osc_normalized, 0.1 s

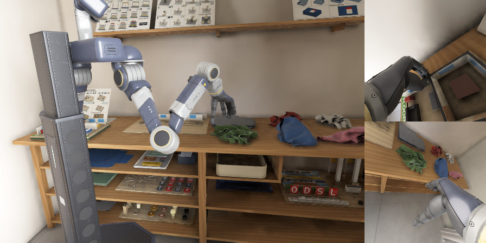R 351 -462 223, 0 0 -100, 100 0 0, 96, tips 15 -12 123, 21 106 124, 4 106 125, -13 107 122, -28 104 102. L 93 792 65, -2 4 -100, 55 -84 -4, 1, tips 14 -39 125, 23 -55 125, 6 -55 126, -10 -43 56, -22 -42 51. Base. Camera -488 -968 477, 73 63 -26, 65 -76 -3

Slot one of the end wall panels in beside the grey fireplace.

[0.000, 0.000, 0.000, 0.000, 0.000, 0.000, -1.00, 0.000, 0.000, 0.000, 0.000, 0.000, 0.000, 0.000, 0.000, 0.000, 0.000, 0.000, 0.000, 0.000, 0.000, 0.000, 0.000, 0.000, 0.000, 0.000, 0.000, 0.000, 0.95, -0.003, 0.025, 0.007, 0.001, -0.019, 0.003, -0.001, -0.012, 0.003, 0.000, 0.000, 0.000, 0.000, 0.000, 0.000, 0.000, 0.000, 0.000]
